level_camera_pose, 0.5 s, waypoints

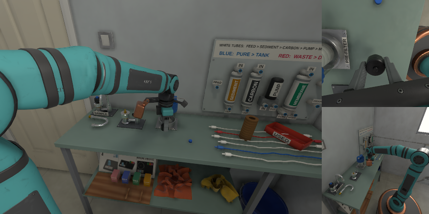R 32 422 592, 0 100 0, 14 0 -99, 38. Camera 501, 1 47 88, 100 -3 0
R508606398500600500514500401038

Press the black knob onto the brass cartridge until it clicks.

R464593423500600500529500404028
